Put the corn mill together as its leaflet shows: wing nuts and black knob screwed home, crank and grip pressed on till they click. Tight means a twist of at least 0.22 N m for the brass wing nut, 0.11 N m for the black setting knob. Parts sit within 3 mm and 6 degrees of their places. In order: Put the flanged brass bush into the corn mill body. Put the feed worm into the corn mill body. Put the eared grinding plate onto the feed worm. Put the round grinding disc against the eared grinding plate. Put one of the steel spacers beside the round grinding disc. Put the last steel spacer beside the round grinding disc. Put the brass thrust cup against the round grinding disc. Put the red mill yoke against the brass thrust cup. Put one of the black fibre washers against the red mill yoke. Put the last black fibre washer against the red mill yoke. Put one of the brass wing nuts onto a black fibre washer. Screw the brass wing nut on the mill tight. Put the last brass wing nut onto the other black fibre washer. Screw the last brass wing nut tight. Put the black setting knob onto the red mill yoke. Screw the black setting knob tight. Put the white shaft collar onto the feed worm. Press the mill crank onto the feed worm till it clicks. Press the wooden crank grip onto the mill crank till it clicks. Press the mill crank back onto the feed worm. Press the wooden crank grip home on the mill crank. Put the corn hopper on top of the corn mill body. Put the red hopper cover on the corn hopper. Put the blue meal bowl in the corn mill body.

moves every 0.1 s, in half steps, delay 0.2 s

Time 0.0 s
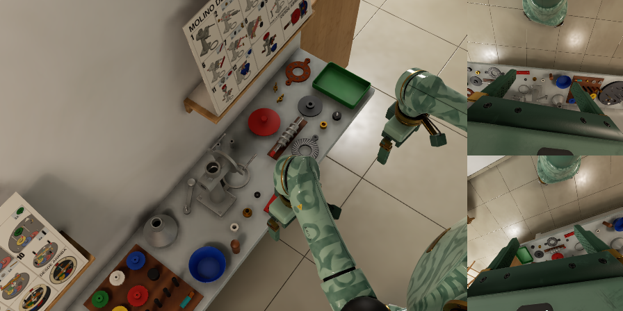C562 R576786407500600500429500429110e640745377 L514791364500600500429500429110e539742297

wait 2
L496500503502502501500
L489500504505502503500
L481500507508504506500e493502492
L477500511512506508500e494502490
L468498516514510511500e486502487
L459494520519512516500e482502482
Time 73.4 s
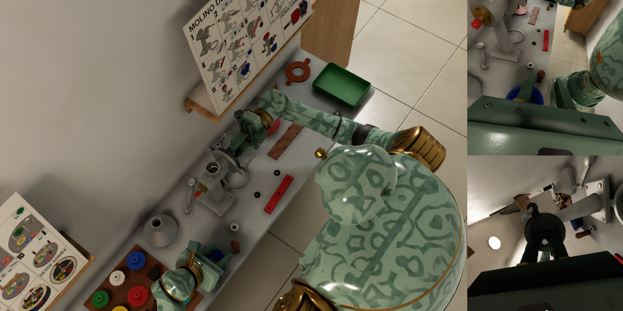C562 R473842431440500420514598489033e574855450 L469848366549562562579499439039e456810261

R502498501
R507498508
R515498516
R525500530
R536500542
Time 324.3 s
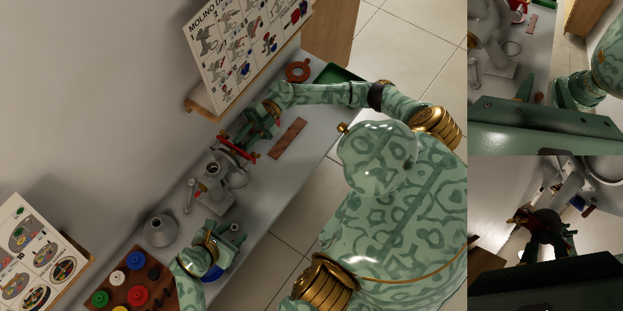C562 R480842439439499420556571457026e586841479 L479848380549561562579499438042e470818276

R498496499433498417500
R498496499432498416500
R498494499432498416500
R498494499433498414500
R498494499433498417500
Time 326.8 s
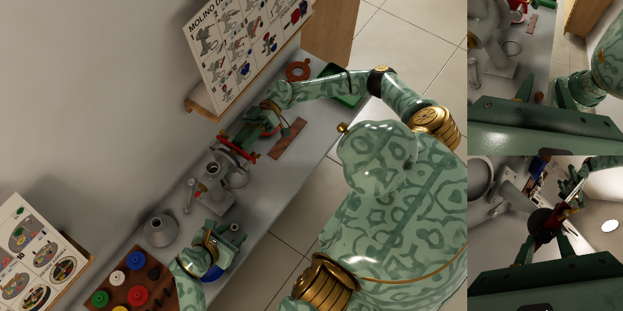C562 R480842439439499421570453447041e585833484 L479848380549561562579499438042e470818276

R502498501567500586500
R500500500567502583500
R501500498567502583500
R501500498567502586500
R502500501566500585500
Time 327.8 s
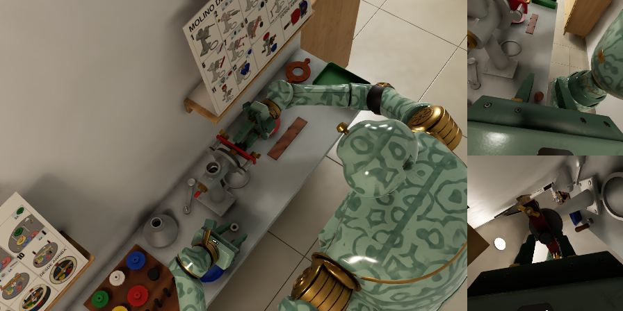C562 R480842439440499420503600497041e586843477 L479848380549561562579499438042e470818276

R500500500566500585500
R501498498566500585500
R503498499567502586500
R502500501567502586500
R500500500567500586500
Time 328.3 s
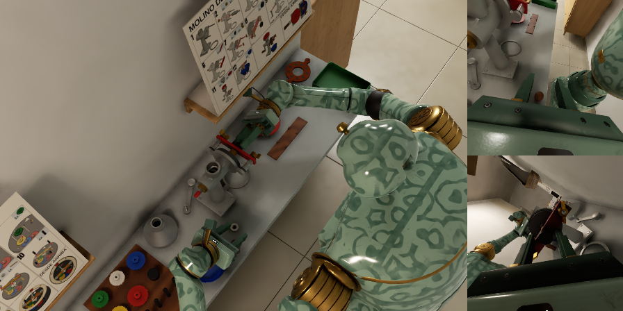C562 R480842439440500420439565545041e585845474 L479848380549561562579499438042e470817276

R500500500566500585500
R501500498566500585500
R500498500567500583500
R500498500562500579500
R501500498540500550500
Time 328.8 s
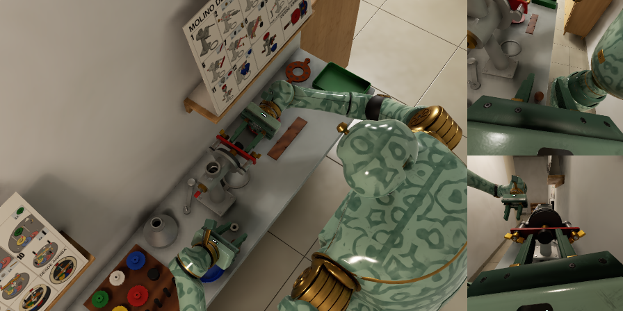C562 R480842439440500420427461556041e585848471 L479848380549561562579499438042e470818276

R501500498515500519460
R500498500503500504500
R502498501495500496500
R500498500472500466500
R500498500448500433500
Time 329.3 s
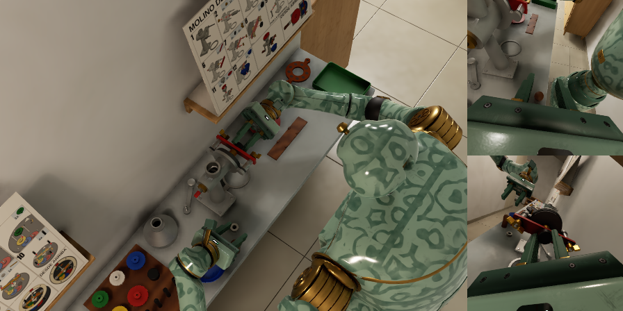C562 R480842439440500420438437547026e584849470 L479848380549561562579500438042e470818276

R500498500435500418500
R500498500432500416500
R500498500433500417500
R500498500433500414500
R500498500433498414500
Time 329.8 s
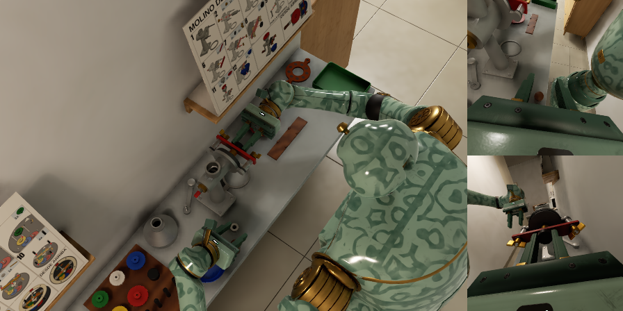C562 R480842439440500420421513560026e585847472 L479848380549561562579500438042e470817276

R500498500433498417500
R500498500433500417500
R500496500433500417500
R500496500433498417500
R500496500432498416500
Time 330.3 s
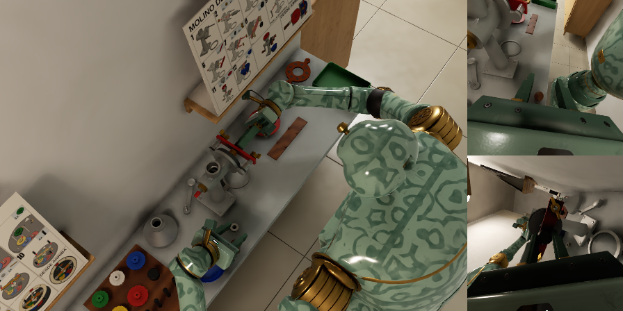C562 R480842439440500420474595519026e586844476 L479848380549561562579500438042e470817276

R500496500432498416500
R500496500432498416500
R500496500432500416500
R500496500433500417500
R500496500433498417500e498488508
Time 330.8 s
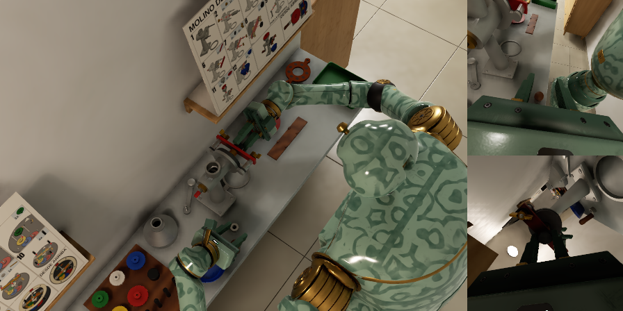C562 R480842439439499420550577461026e586840479 L479848380549561562579500438042e470817276

R500496500432498416500
R498496499432498416500
R498496499433498417500
R498496499433498417500
R498496499433498417500
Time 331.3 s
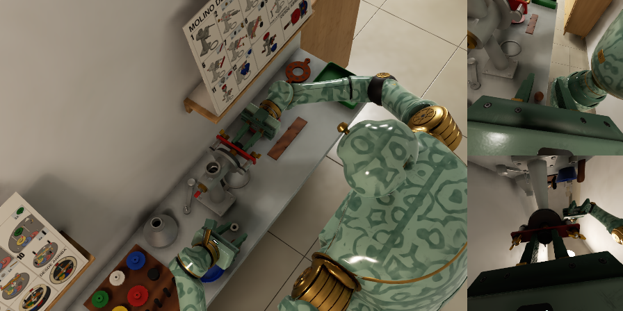C562 R480843439439499421579498439026e586837482 L479848380549561562579500438042e470817276

R498496499432498416500
R498494499432498416500
R498494499433498417500
R499494497433498417500
R499494497431498418500
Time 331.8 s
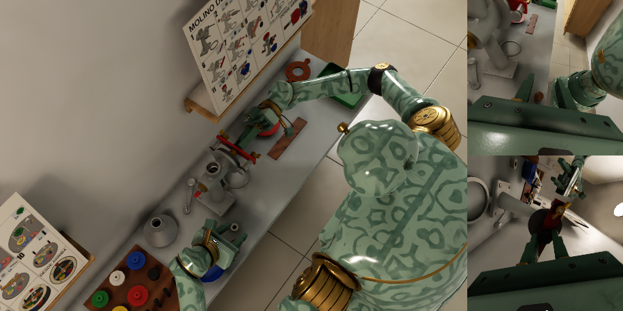C562 R480843439439500421533409474026e585829486 L479848380549561562579499438042e470817276

R499494497437498423500
R499494497459498451500
hold
hold
R499494497499500502500
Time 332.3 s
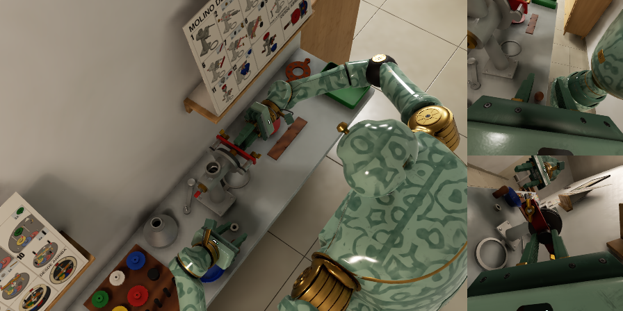C562 R480843439439501421480403515026e584823489 L479848380549561562579499438042e470817276

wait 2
R499494497499500502515
R499494497504500506500
R499496497527500535500
R501502498552500567500
R502500501564500584500
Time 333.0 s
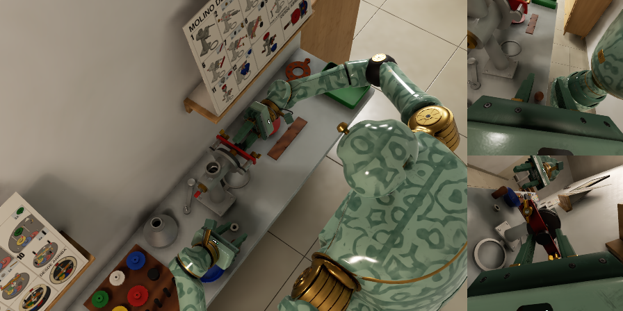C562 R480842439439500421490401507041e584824488 L479848380549561562579500438042e470817276

R502500501566502585500
R500500500566502585500
R501500498567502583500
R503500499568502584500
R503498499567500583500
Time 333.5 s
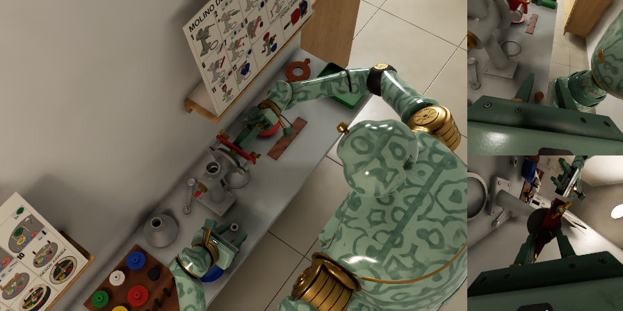C562 R480842439439499421561436454041e585831485 L479848380549561562579499438042e470817276

R500498500566500585500
R500500500567500586500
R502500501567502583500
R501500498567502583500
R501500498567502586500
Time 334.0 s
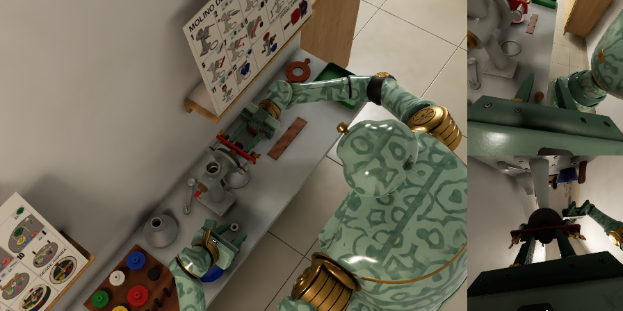C562 R480842439440499420576530442041e586837481 L479848380549561562579499438042e470817276

R500500500566500585500
R500498500567500583500
R503498499567502583500
R503500499566502585500
R500500500566500585500
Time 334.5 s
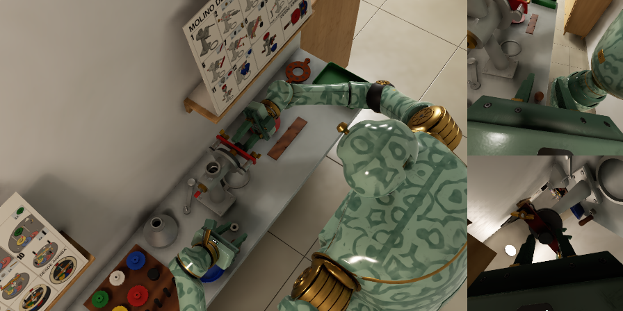C562 R480842439440500420527594479041e585841478 L479848380549561562579499438042e470817276

R500498500567500583500
R500500500567502583500
R501500498567500586500
R501498498567500586500
R500500500566500585500
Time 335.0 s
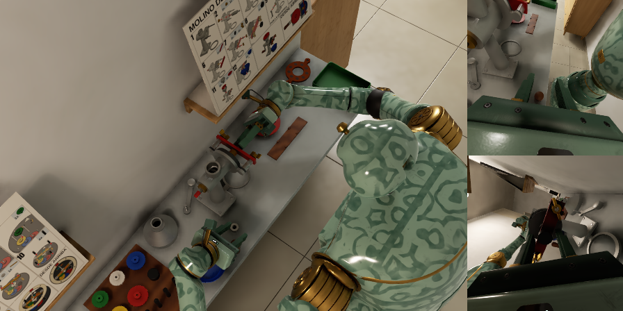C562 R480842439440500420451579537041e585845475 L479848380549561562579499438042e470817276

R502500501566500585500
R502498501566502585500
R501498498567502583500
R501498498567500583500
R501500498562500579500
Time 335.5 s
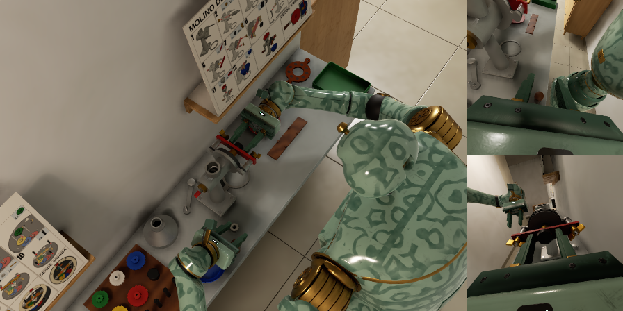C562 R480842439439500421421490561041e585848472 L479848380549561562579499438042e470817276

R500500500540500550500
R500498500515500519460
hold
R501500498495500496500
R500498500472500466500
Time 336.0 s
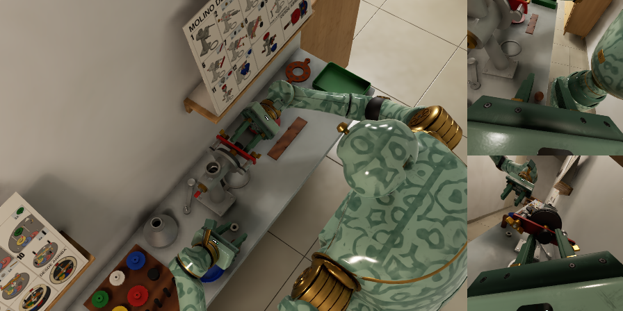C562 R480842439439500421439436547026e585849470 L479848380549561562579500438042e470817276

R500498500447500435500
R500498500436500420500
R500498500434500420500
R500498500435498418500e500496504
R500498500435498418500
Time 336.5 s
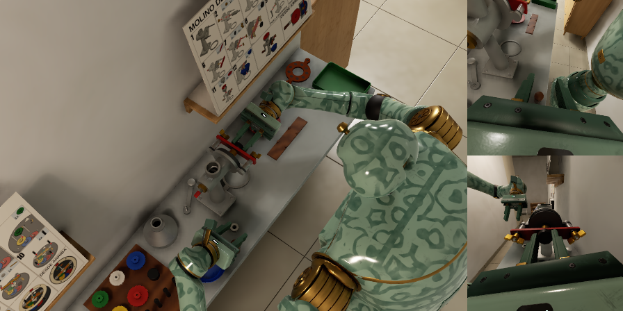C562 R480842439439500421421492560026e585848472 L479848380549561562579500438042e470817276

R500498500433500417500
R500498500434500420500
R500498500434498420500
R500498500437498423500
R500498500461500452500
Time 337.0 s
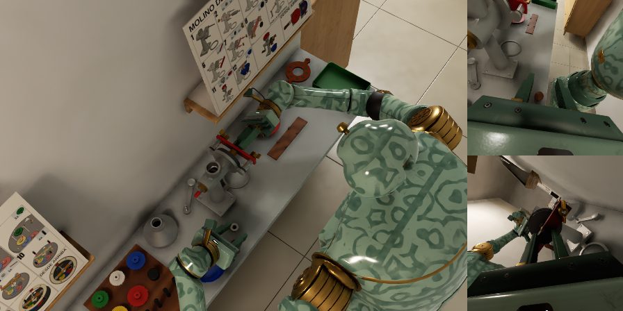C562 R480842439440500420456584533026e585845474 L479848380549561562579500438042e470817276

R500498500486500482500
hold
hold
R500498500485500484500
R500496500471500464500
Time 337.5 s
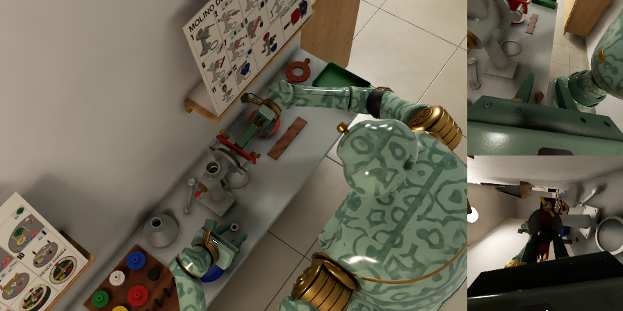C562 R480842439440500420477596517026e585844475 L479848380549561562579500438042e470818276

R500496500465500457500
R500496500468500460500
R500496500480500477500
R500496500491500491500
hold
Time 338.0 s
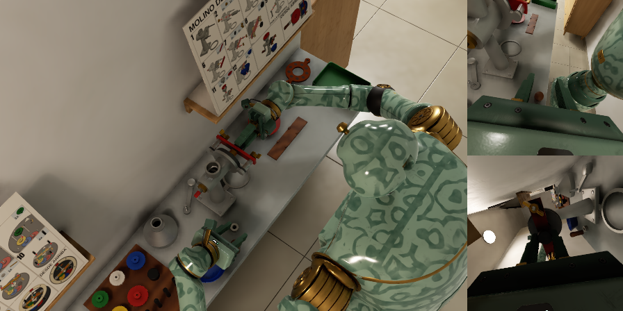C562 R480842439439500420508600494026e586843476 L479848380549561562579499438042e470818276

hold
R500496500485500484500
R500496500470500466500
R500496500465498457500
R500496500466498459500
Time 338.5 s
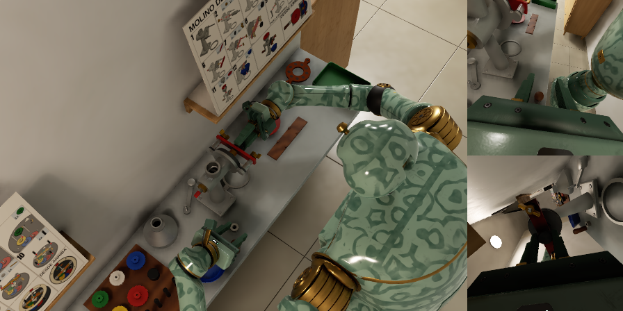C562 R480842439439500420519597485026e586843477 L479848380549561562579500438042e470817276

R500496500478500476500
hold
R501496498495500496500
hold
hold
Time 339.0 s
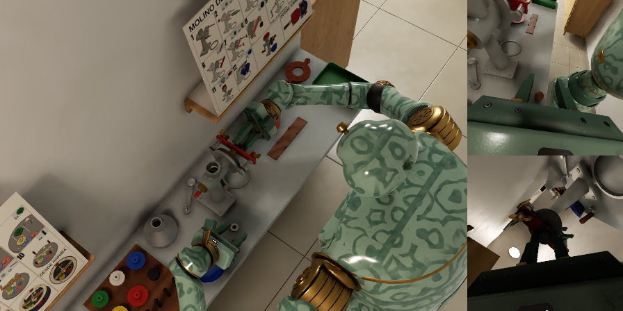C562 R480843439440500420540586470026e586841478 L479848380549561562579499438042e470818276

hold
hold
R499494497
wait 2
R500494496505500509500
R500494496510500516514
R499494497509500513500
hold
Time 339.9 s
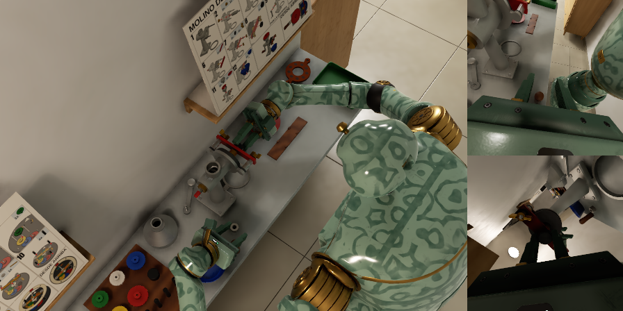C562 R480842439440500420537588472029e586841478 L479848380549561562579499438042e470818276

hold
R504500502
R511500510
R519500520
R523498526
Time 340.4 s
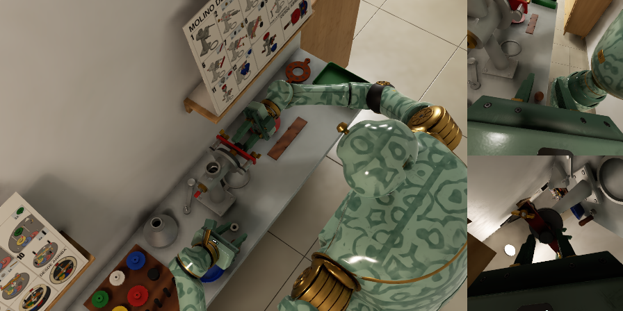C562 R480842439440500420534590474041e586841478 L479848380549561562579499438042e470818276

R521498526
R513500515
hold
hold
hold
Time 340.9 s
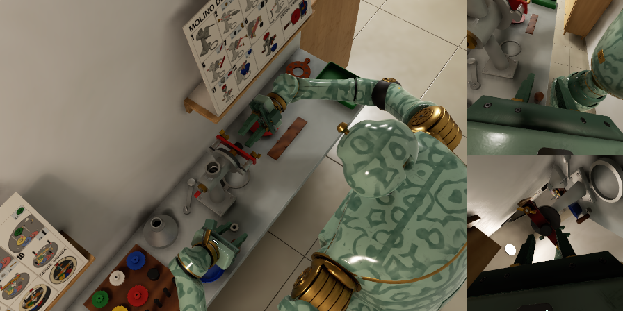C562 R484842444440500420534590474041e590840480 L479848380549561562579499438042e470818276

hold
hold
R500500500
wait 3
R511500501508500506500 L505504507494502508500
R520502501518498513500 L513512515486504515500
R526502501525496517500 L518516522481506522500
R529502500529496518500 L518518527478508527497
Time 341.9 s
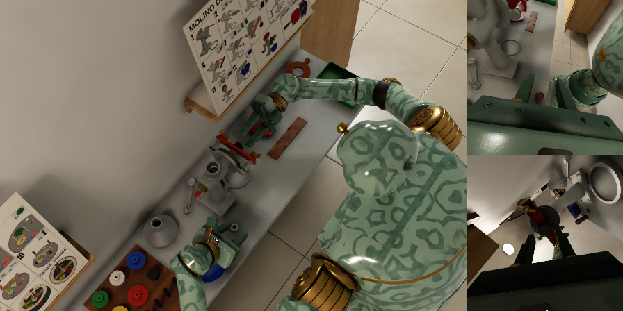C562 R486842445440502420529593480041e591840480 L480850381546567558578501437042e468819279

R530502501530496521500 L517518528475508528500
R530504501530496521500 L516518526475508528497
R530504501531496519500 L509520522475510528500
R531502500531494519500 L499526520474510527500
R530502501530494521500 L489530514472510526500
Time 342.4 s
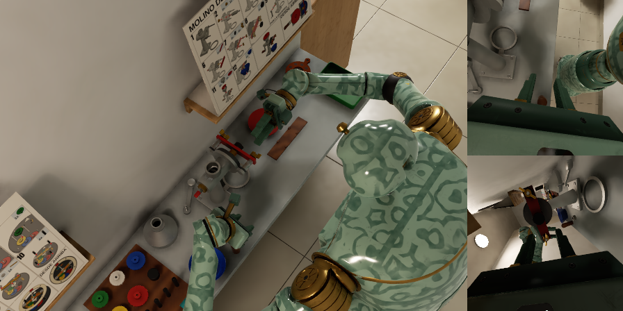C562 R494843445442513420511599507041e598837483 L484855388531587538572505430036e459823298

R530504501528494520500 L480532510472512526500
R530502501529494518500 L474534508474512527500
R529502500529492518500 L473534509474510525500
R529502500528490520500 L476534508474510523500
R530504501530490521500 L476536508476510522500
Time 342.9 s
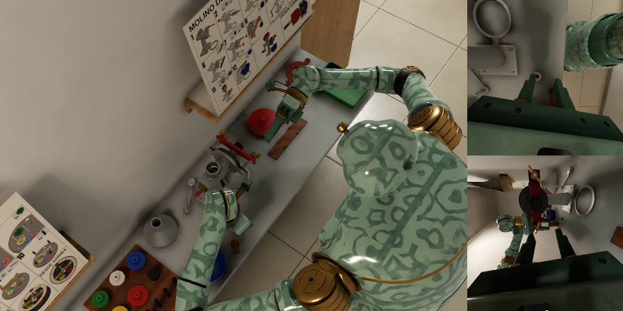C562 R501844446442523421494595532041e605834485 L479863391513598514564502423036e454820313

R530502501529490518500 L487534505486506515500
R531502500529490518500 L496532500494502508500
R531502500529488518500 L498522499
R533504500529488518500 L500510500500500500500
R532504502527488517500 L502502501
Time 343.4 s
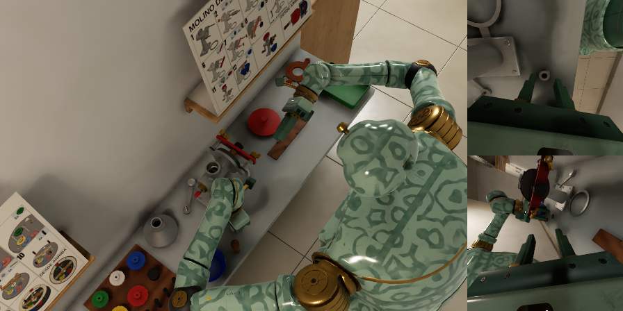C562 R509845446444533424473580554041e612830487 L475873393501600498560498420036e453818325

R530502501529486518500
R530502501529486518500
R530502501527484517500
R530502501527484517500
R530502501527484517500
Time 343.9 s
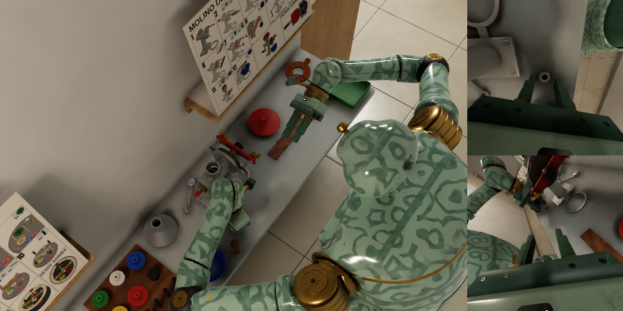C562 R517846447447543427453557568041e619825488 L475873393501600499560498420036e453819325

R531504500527482517500
R531504500525482517500
R530502501526482515500
R532502502528482516500
R532502502527482517500
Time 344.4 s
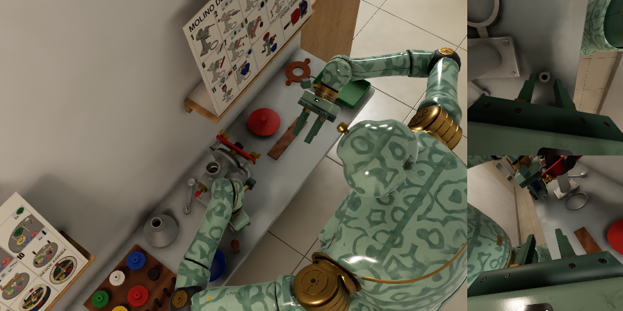C562 R526847447450552431435530570041e625819488 L475873393501600499560498420036e453819325

R530502501525482517500
R526502501523484513500
R520502501518488509500
R511500501509494504500
hold
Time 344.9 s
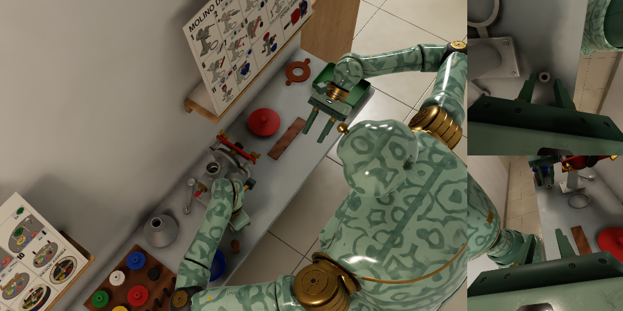C562 R533848448452560436422504562041e632812488 L475873393501600499560498420036e453819325

hold
L500516500
L499530502
L500530500
L500518500
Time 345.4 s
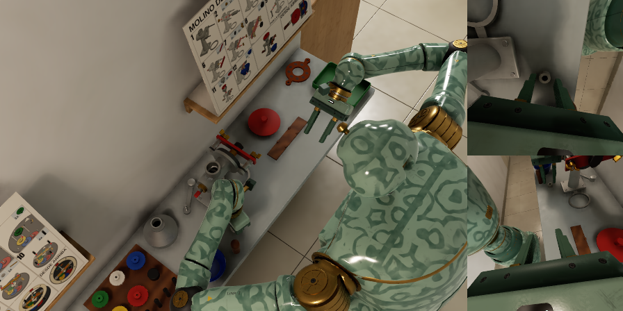C562 R534848448452561437421501561041e633810488 L475877393501600498560498420036e453821325

L501508498
hold
L498500499
L500500500500500500464
hold
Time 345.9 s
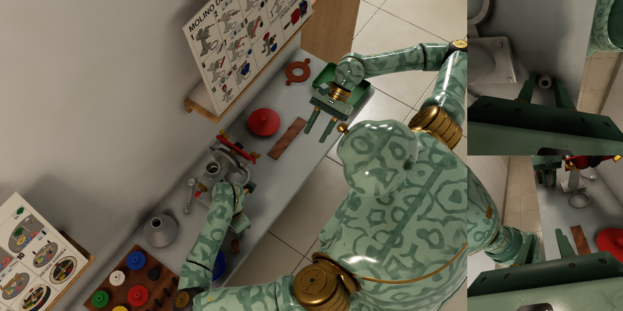C562 R534848448452561437421501561041e633810488 L475879393501600499560498420036e454822324

hold
hold
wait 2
L500486500
L498472499
L498458499503500499500
